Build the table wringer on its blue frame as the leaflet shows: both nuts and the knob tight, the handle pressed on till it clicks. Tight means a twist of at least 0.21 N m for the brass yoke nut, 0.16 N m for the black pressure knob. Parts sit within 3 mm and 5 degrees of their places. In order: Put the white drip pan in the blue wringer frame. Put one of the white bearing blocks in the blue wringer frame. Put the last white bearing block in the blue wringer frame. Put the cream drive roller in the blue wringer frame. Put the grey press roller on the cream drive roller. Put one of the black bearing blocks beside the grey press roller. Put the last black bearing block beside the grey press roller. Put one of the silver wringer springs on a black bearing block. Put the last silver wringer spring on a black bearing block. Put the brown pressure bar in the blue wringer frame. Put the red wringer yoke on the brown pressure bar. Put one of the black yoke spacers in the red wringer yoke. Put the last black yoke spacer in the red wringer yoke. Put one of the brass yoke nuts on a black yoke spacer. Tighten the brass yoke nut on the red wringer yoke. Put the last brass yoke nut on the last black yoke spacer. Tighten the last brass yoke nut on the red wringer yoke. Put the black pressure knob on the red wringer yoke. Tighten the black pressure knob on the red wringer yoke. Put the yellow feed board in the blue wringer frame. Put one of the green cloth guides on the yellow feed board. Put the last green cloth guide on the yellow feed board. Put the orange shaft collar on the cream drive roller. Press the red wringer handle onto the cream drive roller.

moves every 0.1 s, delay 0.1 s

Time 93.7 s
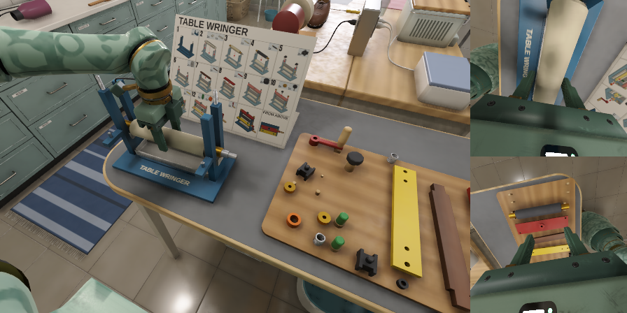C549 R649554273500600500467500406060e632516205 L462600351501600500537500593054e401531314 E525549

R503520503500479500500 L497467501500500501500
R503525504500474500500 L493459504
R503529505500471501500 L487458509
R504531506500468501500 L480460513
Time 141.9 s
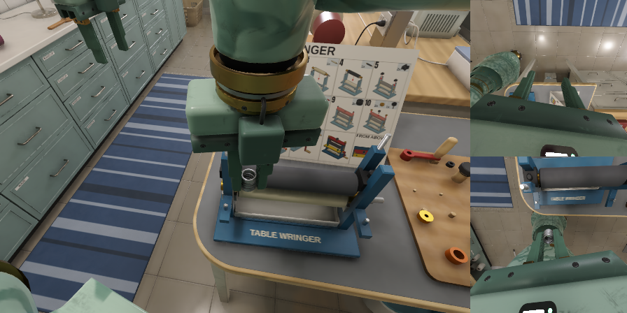C549 R502556291500600500600500505019e569501268 L439554366500600500537500593054e399515308 E525549

R494497549501509501500
R503506548501509501500
R505514541501507500500
R504520525501504500500
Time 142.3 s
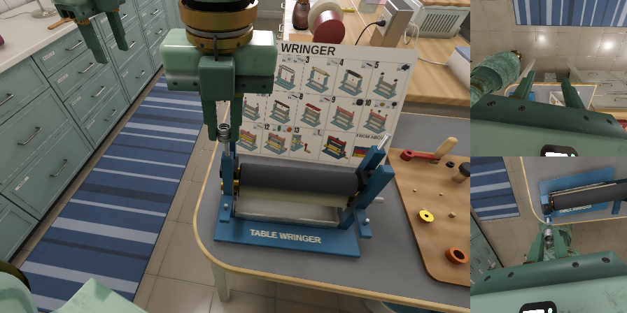C549 R499556310500600499600500491019e559505271 L439554366500600500537500593054e399515308 E525549

R502522509501502500500
R502514502
hold
hold
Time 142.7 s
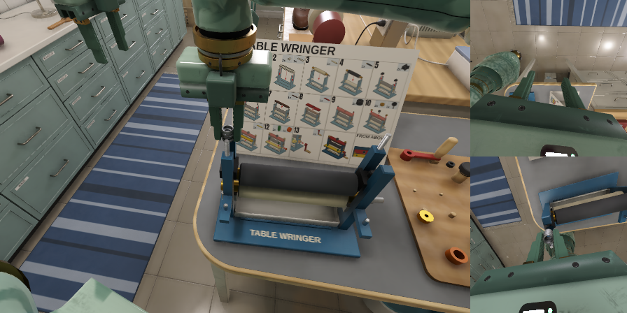C549 R500563315500600500599500488019e559508273 L439554366500600500537500593054e399515308 E525549

hold
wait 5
R501500499
hold
hold
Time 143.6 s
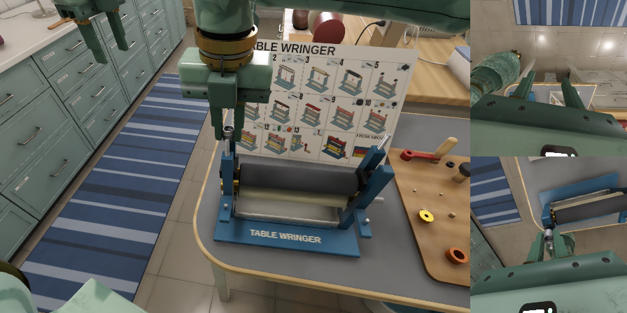C549 R500563315500600500599500488019e559508273 L439554366500600500537500593054e399515308 E525549

R500499500
hold
R500500499
R500503499
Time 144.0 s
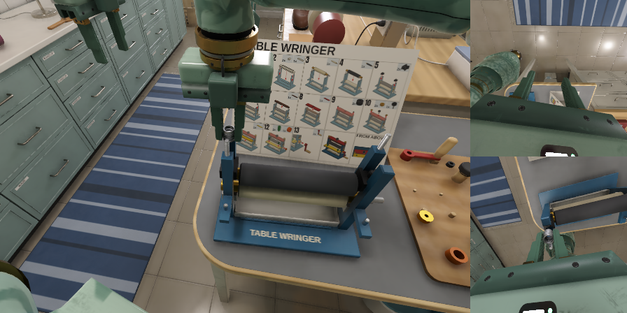C549 R500563315500600500599500488019e559508273 L439554366500600500537500593054e399515308 E525549

R499507499499500500500
R499513499
R500518500
R500518500
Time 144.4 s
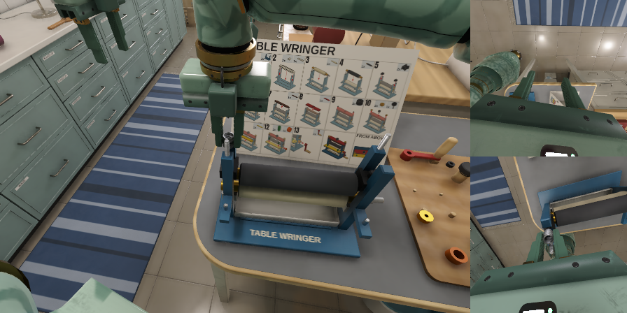C549 R500569315500600499599500488019e559512274 L439554366500600500537500593054e399515308 E525549

R500516499
R500513499
R500510499
R500508499
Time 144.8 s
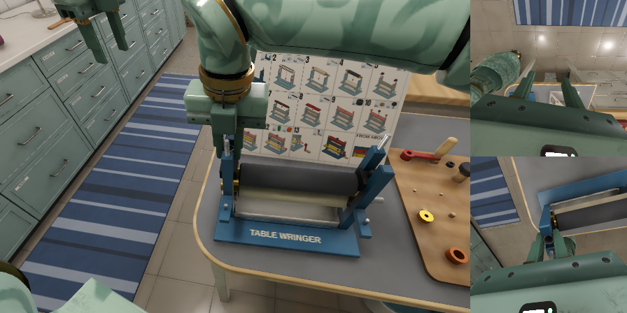C549 R500575315500600499599500488019e560515275 L439554366500600500537500593054e399515308 E525549

R500507499
R500506500
R500504500
hold
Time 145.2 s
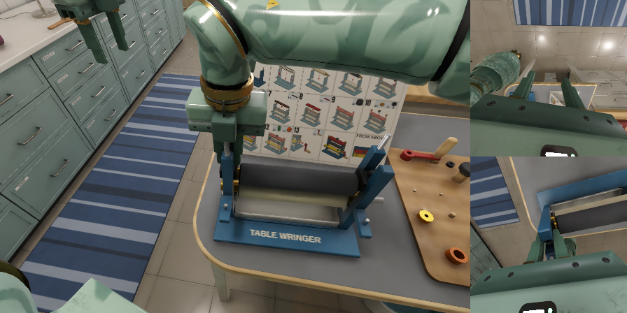C549 R500578315500600499599500488019e560517276 L439554366500600500537500593054e399515308 E525549

R500500499
hold
hold
R500500499500500501523
hold
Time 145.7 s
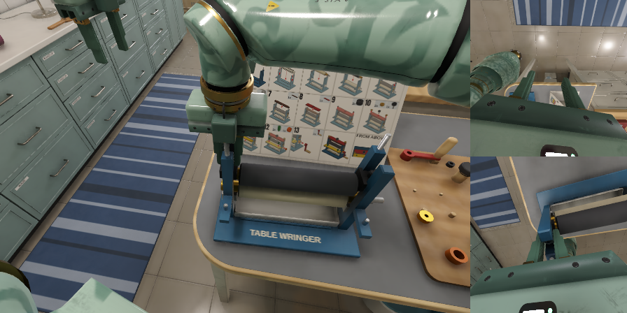C549 R500578315499600499599501488021e561517276 L439554366500600500537500593054e399515308 E525549

R500500500500500500500
R500499500
R500491499
R500477500
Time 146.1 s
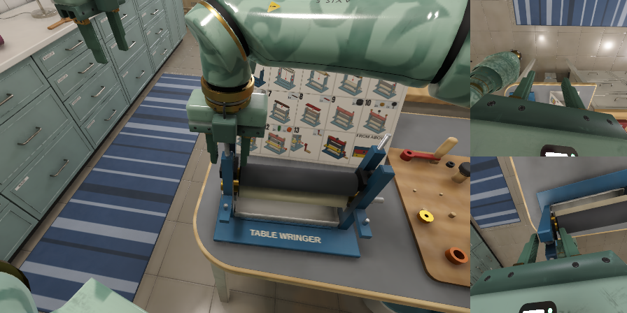C549 R500577315499600499599501488042e561516275 L439554366500600500537500593054e399515308 E525549

R507469502500501499500
R518469504
R530480508500502500500
R541496512500503500500
